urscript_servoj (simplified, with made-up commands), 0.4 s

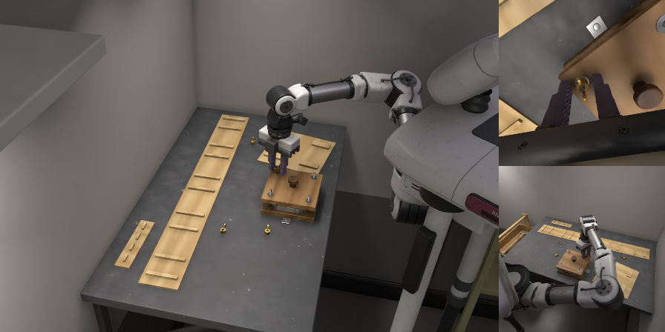R joints 51 109 -77 119 113 -91 150, 632 87 73, 0 0 -100, -99 -17 0, 28. Torso joints 518. Base. Camera -222 960 987, 60 -53 -60, -66 -75 1
servoj([0.8871, 1.9104, -1.3523, 2.0710, 1.9715, -1.5934, 2.6242])
rq_move(190)
set_torso([0.518])
set_base([0.000, 0.000, 0.0000])

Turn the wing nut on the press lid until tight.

servoj([0.8030, 1.9081, -1.3447, 2.0048, 1.9700, -1.6272, 2.5080])
